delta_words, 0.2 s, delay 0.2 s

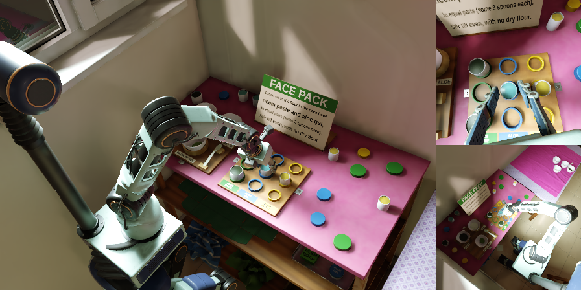R 23 1101 927, 20 92 34, 88 -1 -48, 51. Base. Camera 1146, -10 72 69, 99 13 0

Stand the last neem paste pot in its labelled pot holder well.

R left 29 up 46 away 48 tipnear 1 ccw 2 open 17 B500500500
